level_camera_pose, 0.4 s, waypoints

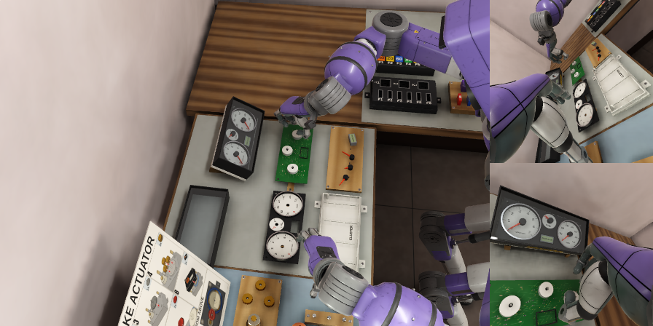R 64 1144 966, 0 100 0, -75 0 66, 18, tips 16 24 106, 17 70 106, 6 44 74, -10 41 65. L 82 1073 525, -27 95 14, -2 14 -99, 96, tips 15 12 123, 21 -106 124, 4 -106 125, -13 -107 122. Camera 1996, -5 80 60, 100 6 0
R516786492500600500425500566018t500500500i500500500m500500500r500500500 L521768381473595514498514401096t500500500i500500500m500500500r500500500

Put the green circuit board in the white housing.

R512799489500600500428500569024t500496500i499504501m500500501r500500501
